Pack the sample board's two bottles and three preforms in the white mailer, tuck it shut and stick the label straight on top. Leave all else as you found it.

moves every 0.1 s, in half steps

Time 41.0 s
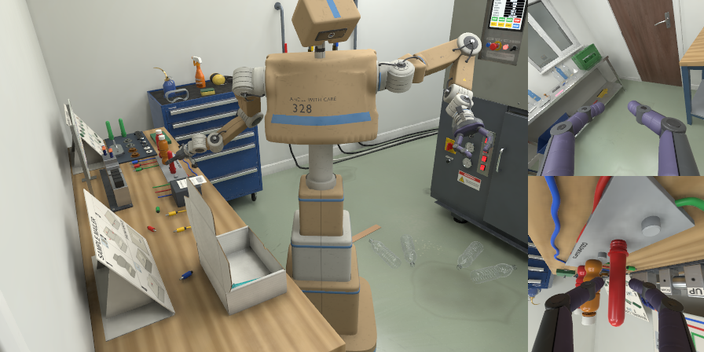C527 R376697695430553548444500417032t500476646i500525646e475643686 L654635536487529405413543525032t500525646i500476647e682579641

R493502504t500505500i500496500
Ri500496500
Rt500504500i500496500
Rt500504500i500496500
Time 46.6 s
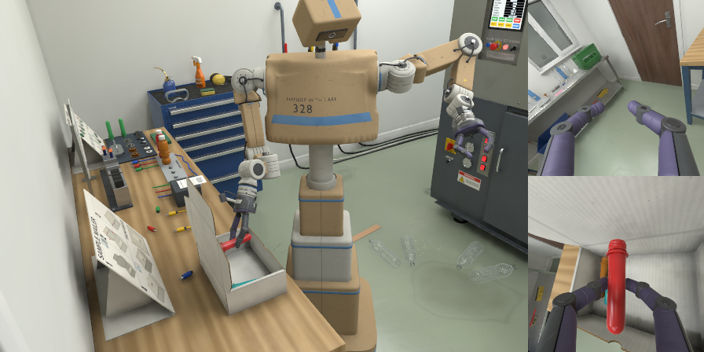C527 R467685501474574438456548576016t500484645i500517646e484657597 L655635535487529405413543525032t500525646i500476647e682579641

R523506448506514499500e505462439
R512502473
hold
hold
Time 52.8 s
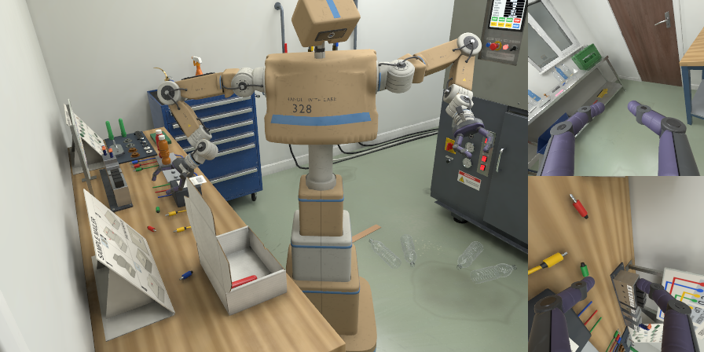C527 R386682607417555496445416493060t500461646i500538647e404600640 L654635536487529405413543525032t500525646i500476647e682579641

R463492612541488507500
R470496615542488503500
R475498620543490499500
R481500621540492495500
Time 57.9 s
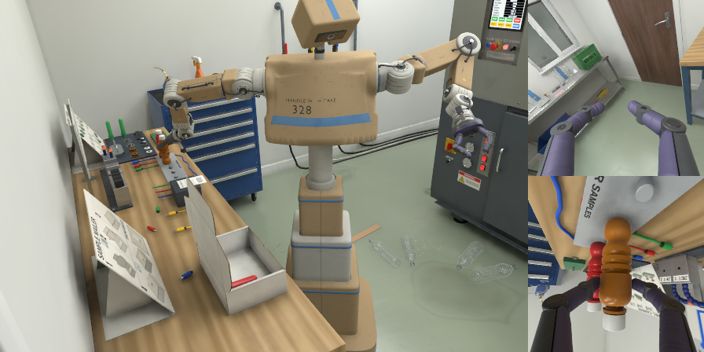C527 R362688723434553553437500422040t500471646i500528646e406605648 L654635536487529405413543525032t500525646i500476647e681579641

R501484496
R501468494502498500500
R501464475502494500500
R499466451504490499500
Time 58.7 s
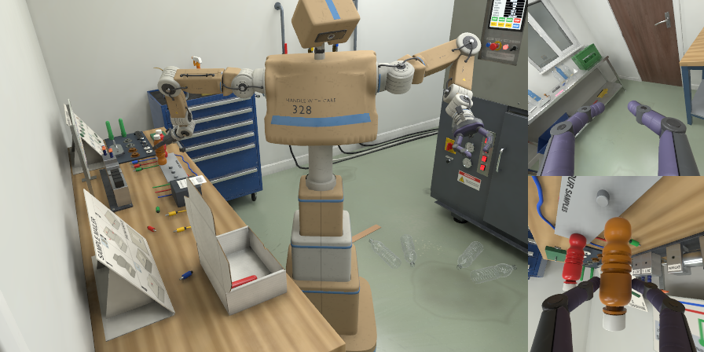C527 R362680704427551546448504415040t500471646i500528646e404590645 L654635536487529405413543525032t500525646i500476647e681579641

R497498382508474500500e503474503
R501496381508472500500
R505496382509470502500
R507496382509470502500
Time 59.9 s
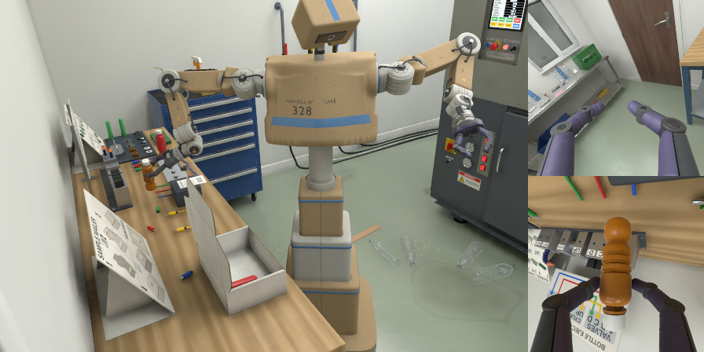C527 R368679630410544502510525404040t500471646i500528646e405593647 L654635536487529405413543525032t500525646i500476647e681579641

R541492387515464505500
R544492392517462504500
R550492393517460504500
R555492398518460506500
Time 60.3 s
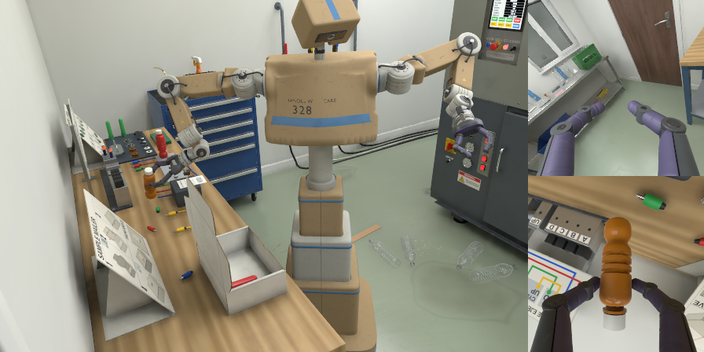C527 R375678610410542486530535412040t500471646i500528646e404598641 L654635536487529405413543525032t500525646i500476647e681579641

R562492398520458508500
R569490403520458508500
R572490408520458508500
R577490413523458509500
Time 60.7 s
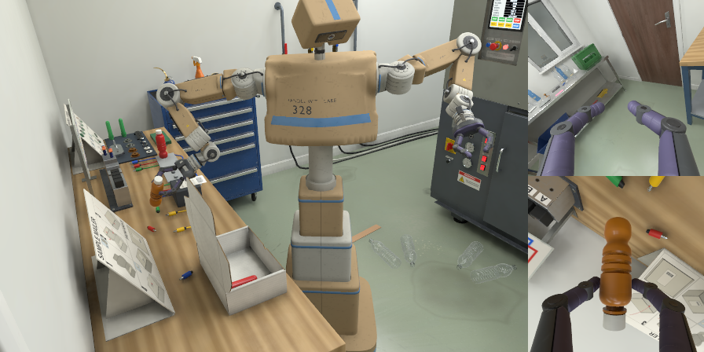C527 R390676587416542464554551433040t500471646i500528646e404604633 L654635536487529405413543525032t500525646i500476647e681579641

R582490418525456513500
R586490426525456513500e507526449
R593492428526456515500
R595492430528456516500
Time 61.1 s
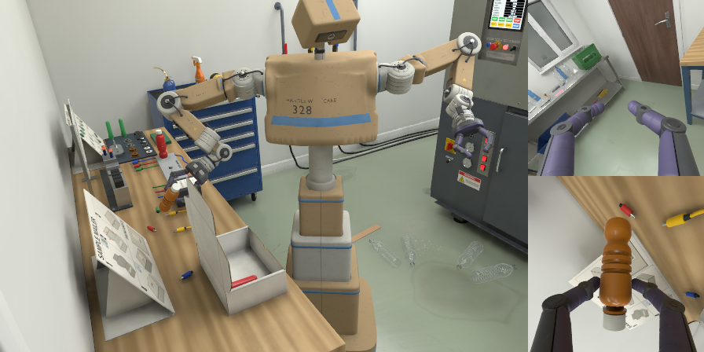C527 R408675570426542447565566462040t500471646i500528646e406610623 L654635536487529405413543525032t500525646i500476647e681579641

R597494438530456516500
R602492441531454518500
R603494445531454522500
R604496444532454524500
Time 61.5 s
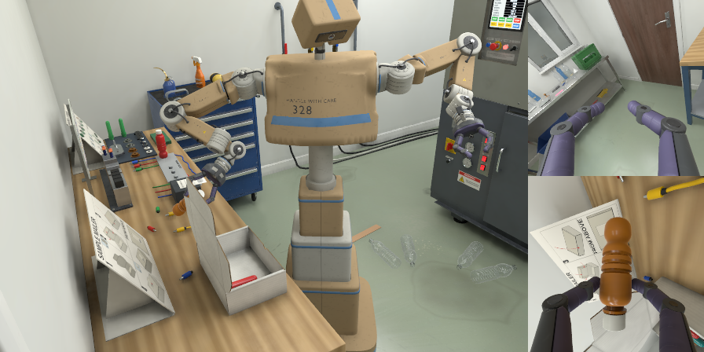C527 R429674557439546436561579499040t500471646i500528646e410617613 L654635535487529405413543525032t500525646i500476647e681579641

R604498442534452525500
R602500443535452527500e535534447
R600502441537452529500e540536450
R595504438537452531500
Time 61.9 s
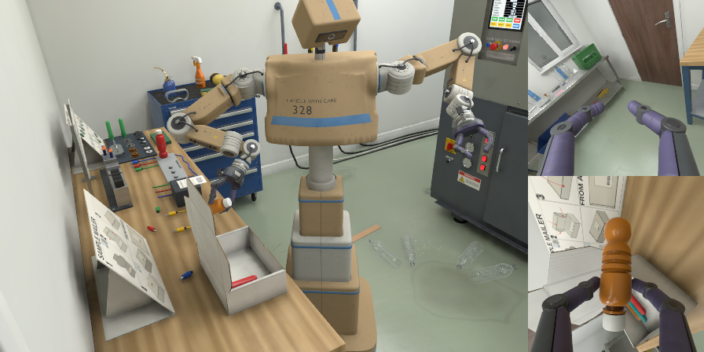C527 R451675544451553431540584537040t500471646i500528646e417626602 L654635535487529405413543525032t500525646i500476647e681579641

R585508432539450530500
R577512424540450532500
R565516414540450532500
R555518406540450532500
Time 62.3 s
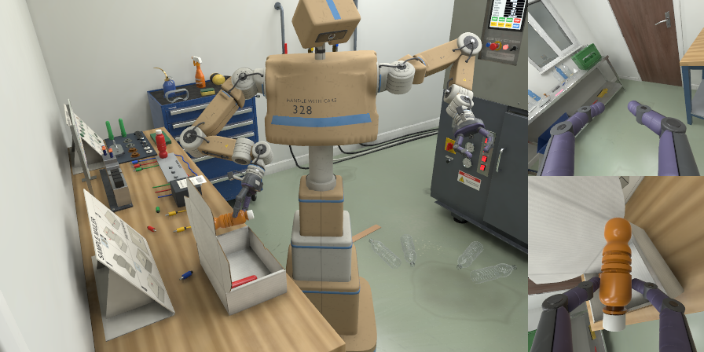C527 R468678528462564433504573568040t500471646i500528646e430638597 L655635535487529405413543525032t500525646i500476647e681579641

R538522402537452531500
R523524401537454529500
R512522413529462522500
R505518438522472516500
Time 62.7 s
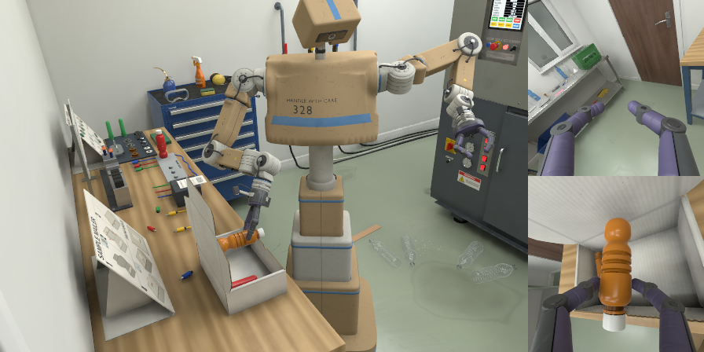C527 R475683509468574441469551580040t500471646i500528646e449650594 L655635535487529405413543525032t500525646i500476647e681579641

R500508463510482510500
R497502488503492503500
hold
hold
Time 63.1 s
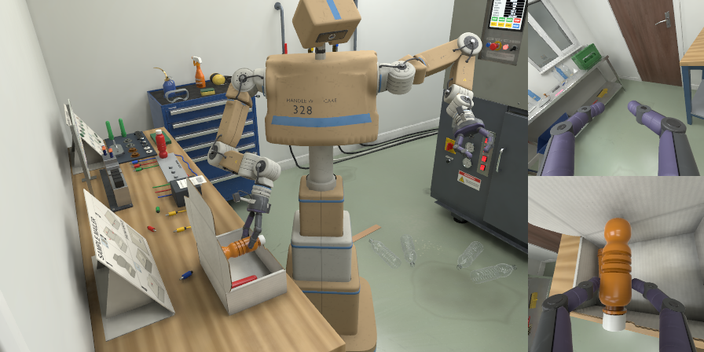C527 R475685504469576442460545580040t500471646i500528646e452650591 L654635535487529405413543525032t500525646i500476647e681579641

hold
hold
R497496503
R495496507
hold
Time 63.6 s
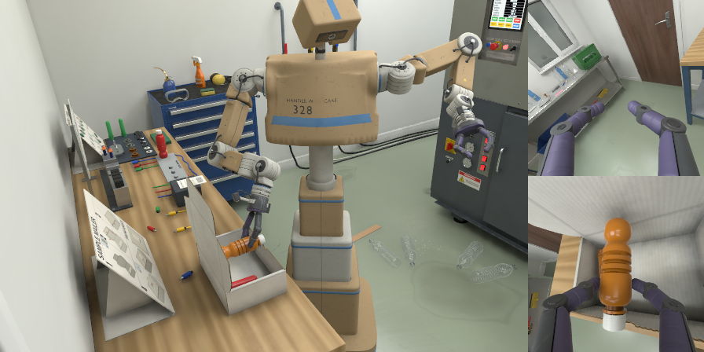C527 R475684504470575442460545580040t500471646i500528646e452650591 L655635535487529405413543526032t500525646i500476647e681579641

hold
hold
R491520498
R485544495
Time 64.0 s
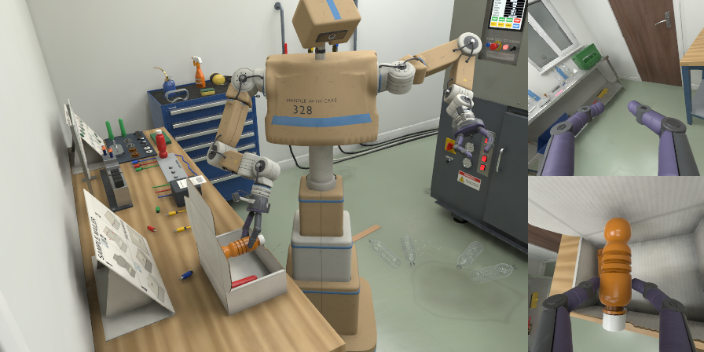C527 R475686504470575442460545580040t500471646i500528646e451650591 L655635535487529405413543525032t500525646i500476647e681579641

R482562494
R485566495500502498500
R489566498e504502499
R494558501
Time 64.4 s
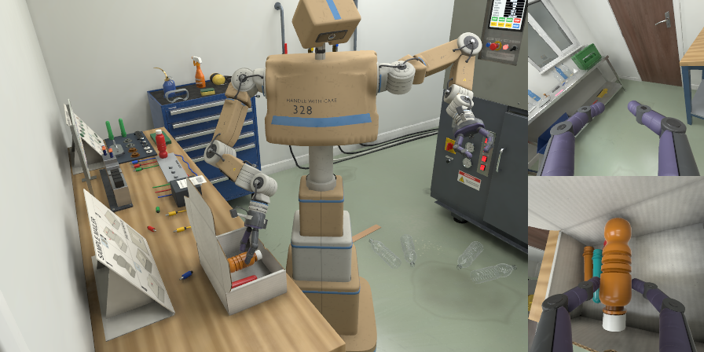C527 R472700503469576442461545580040t500471646i500528646e450649591 L654635535487529405413543526032t500525646i500476647e681579641

R498542502500498500500
R498528502t500507498i500491498
R498514502t500502499i500497499
Rt500499500i500501500
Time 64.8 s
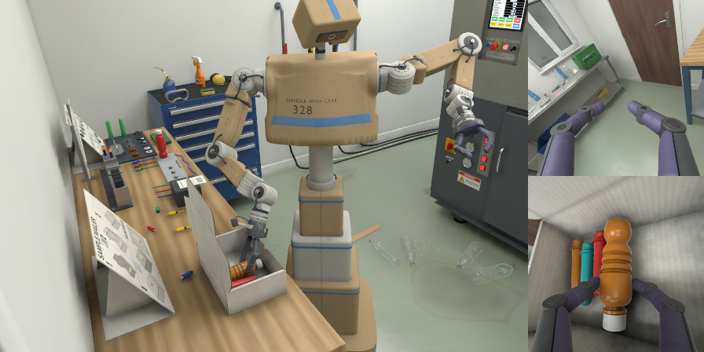C527 R472707503469576442461545580041t500471646i500528646e451649591 L655635535487529405413543525032t500525646i500476647e681579641

Rt500497500i500503500
Rt500495500i500505500
Rt500494500i500506500
Rt500496500i500504500
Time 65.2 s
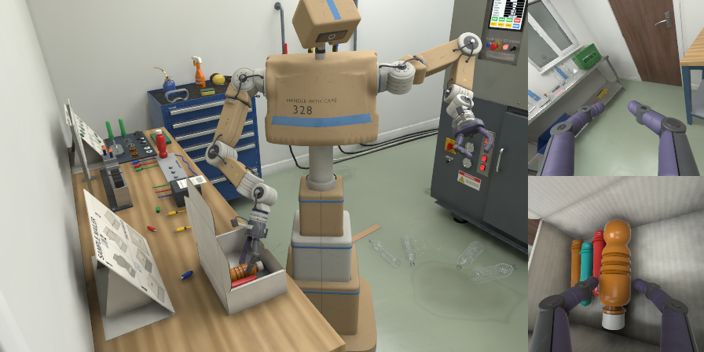C527 R472707503469576442461545580051t500466646i500533646e451649591 L655635535487529405413543525032t500525646i500476647e681579641

hold
hold
hold
R502482508
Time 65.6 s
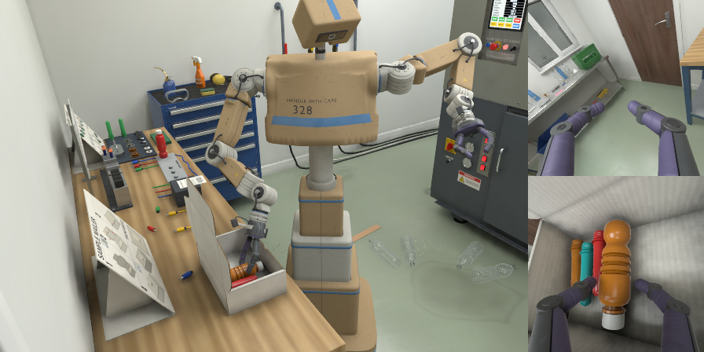C527 R472707503469576442461545580054t500464646i500535646e451649591 L655635535487529405413543526032t500525646i500476647e681579641

R505466515
R507444523500502498500
R504428530499506496500
R493418541498514490500
